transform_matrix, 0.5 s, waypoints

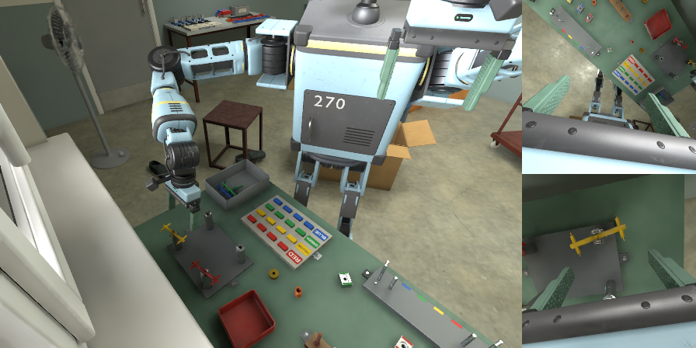R 449 -412 875, 19 -10 -98, -47 -88 0, 110. L 474 98 1338, -1 0 -100, 0 -100 0, 110. Base. Camera 921 -23 1509, -74 -22 -64, -29 96 1
right matrix: 0.862 -0.471 0.190 0.449 -0.460 -0.882 -0.100 -0.412 0.215 -0.002 -0.977 0.875; gripper: 0.110
left matrix: 1.000 0.000 -0.006 0.474 0.000 -1.000 -0.002 0.098 -0.006 0.002 -1.000 1.338; gripper: 0.110
base: 0.000 0.000 0.000

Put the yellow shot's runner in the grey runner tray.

right matrix: 0.816 -0.456 0.355 0.492 -0.417 -0.890 -0.185 -0.422 0.401 0.003 -0.916 0.873
left matrix: 1.000 0.000 0.000 0.473 0.000 -1.000 -0.001 0.098 0.000 0.001 -1.000 1.338
